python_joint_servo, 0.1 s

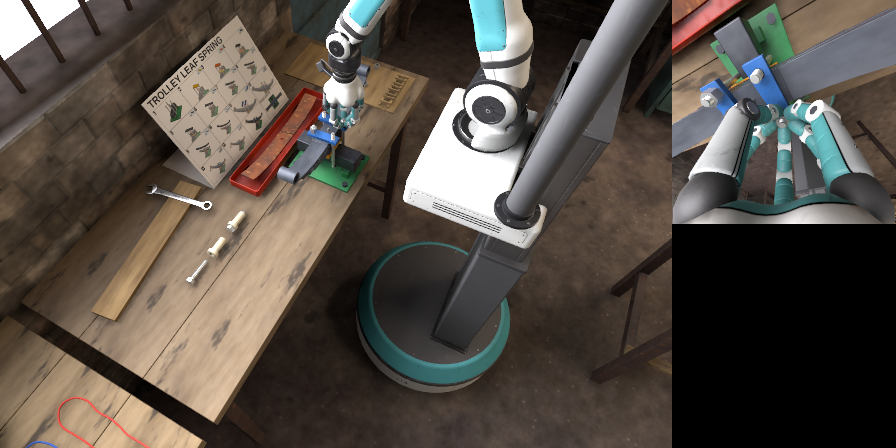R joints 4 16 135 0 29 166, 422 -23 1018, 0 0 -100, -98 -17 0, 12, tips 0 -15 146, 13 -4 145, 8 10 145, -7 12 145, -16 -4 146. Torso joints 811. Base. Camera 34 795 1923, 24 -47 -85, -89 -45 0
arm.servo_j([0.067, 0.280, 2.363, 0.005, 0.502, 2.896])
arm.gripper.move(0.012)
arm.move_thumb(0.000, -0.015, 0.146)
arm.move_index(0.013, -0.004, 0.145)
arm.move_middle(0.008, 0.010, 0.145)
arm.move_ring(-0.007, 0.012, 0.145)
arm.move_little(-0.016, -0.004, 0.146)
torso.move(0.811)
base.move(0.000, 0.000, 0.000)

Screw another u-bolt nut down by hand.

arm.servo_j([0.065, 0.274, 2.368, 0.007, 0.495, 2.888])
arm.gripper.move(0.000)
arm.move_thumb(0.000, -0.016, 0.146)
arm.move_index(0.014, -0.004, 0.145)
arm.move_middle(0.008, 0.010, 0.146)
arm.move_ring(-0.007, 0.012, 0.146)
arm.move_little(-0.016, -0.003, 0.146)
